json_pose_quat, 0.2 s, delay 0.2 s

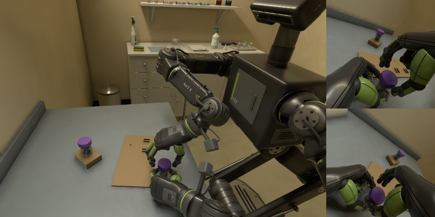R 406 130 829, 9 -3 -100, 97 -21 9, 52, tips 15 13 124, 24 80 126, 6 80 126, -10 41 61, -22 41 54. L 405 135 792, -17 -87 -46, -98 20 -1, 17, tips 15 -25 124, 15 -69 125, 7 -45 63, -10 -43 56, -22 -42 51. Base. Camera 500 518 1272, -18 -83 -53, -98 18 5
{"right": {"position": [0.406, 0.130, 0.829], "rotation": [0.038, 0.777, 0.628, 0.027], "gripper": 0.052, "thumb": [0.015, 0.013, 0.124], "index": [0.024, 0.080, 0.126], "middle": [0.006, 0.080, 0.126], "ring": [-0.010, 0.041, 0.061], "little": [-0.022, 0.041, 0.054]}, "left": {"position": [0.405, 0.135, 0.792], "rotation": [0.401, 0.539, -0.662, 0.333], "gripper": 0.017, "thumb": [0.015, -0.025, 0.124], "index": [0.015, -0.069, 0.125], "middle": [0.007, -0.045, 0.063], "ring": [-0.010, -0.043, 0.056], "little": [-0.022, -0.042, 0.051]}, "base": [0.000, 0.000, 0.000]}

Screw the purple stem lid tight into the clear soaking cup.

{"right": {"position": [0.407, 0.130, 0.831], "rotation": [0.034, 0.457, 0.888, 0.035], "gripper": 0.051, "thumb": [0.015, 0.014, 0.124], "ring": [-0.010, 0.041, 0.064], "little": [-0.021, 0.039, 0.059]}, "left": {"position": [0.404, 0.135, 0.792], "rotation": [0.401, 0.539, -0.662, 0.332], "gripper": 0.002, "thumb": [0.017, -0.048, 0.117], "index": [0.019, -0.045, 0.117], "little": [-0.021, -0.042, 0.051]}}
